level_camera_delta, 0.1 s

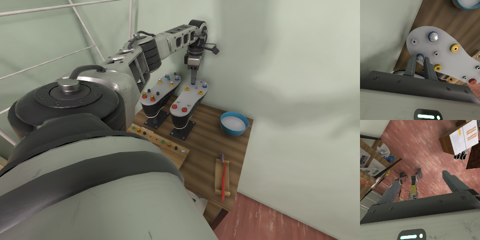R 431 268 -131, 0 100 0, 53 0 -85, 110. L 65 352 646, 0 100 0, -20 0 -98, 20. Base. Head 58 44. Camera 530, 0 70 72, 100 0 0

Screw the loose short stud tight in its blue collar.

L500500500500500500480 B500500500
